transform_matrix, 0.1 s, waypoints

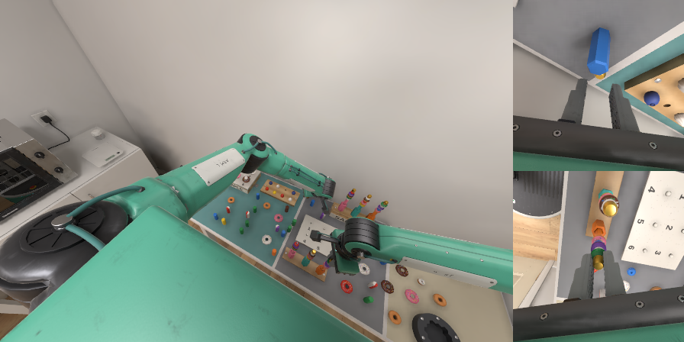R 383 -103 172, 0 0 -100, 93 38 0, 13. L 706 48 39, 40 25 -88, -53 85 -1, 28. Base. Camera 125 38 791, 58 33 -75, 49 -87 0
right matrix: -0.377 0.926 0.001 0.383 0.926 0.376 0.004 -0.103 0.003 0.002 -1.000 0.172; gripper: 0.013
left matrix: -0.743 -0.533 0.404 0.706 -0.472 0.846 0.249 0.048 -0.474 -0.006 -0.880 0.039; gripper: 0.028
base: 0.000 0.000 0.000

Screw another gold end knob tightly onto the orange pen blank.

right matrix: 0.505 0.863 0.003 0.383 0.863 -0.505 0.004 -0.102 0.005 0.001 -1.000 0.172; gripper: 0.008
left matrix: -0.743 -0.533 0.404 0.706 -0.472 0.846 0.249 0.048 -0.475 -0.005 -0.880 0.038
